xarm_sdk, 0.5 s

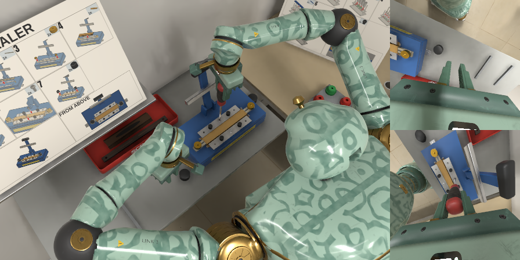R 466 -18 231, 0 -1 -100, 100 -9 0, 29. L 359 231 141, 0 0 -100, -28 96 0, 19. Base. Camera 1 392 1096, 41 -27 -87, -55 -83 1
right.set_servo_cartesian([465.5, -17.8, 231.2, 179.9, 0.6, 85.1])
right.set_gripper_position(221)
left.set_servo_cartesian([358.6, 231.1, 141.3, 179.9, 0.0, -163.8])
left.set_gripper_position(150)
base.move(0.0, 0.0, 0.0)

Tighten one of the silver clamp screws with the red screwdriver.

right.set_servo_cartesian([466.6, -18.0, 228.6, 179.8, 0.3, 14.9])
right.set_gripper_position(3)
left.set_servo_cartesian([358.8, 231.0, 141.5, 179.9, 0.0, -163.8])
base.move(0.1, -0.1, 0.0)
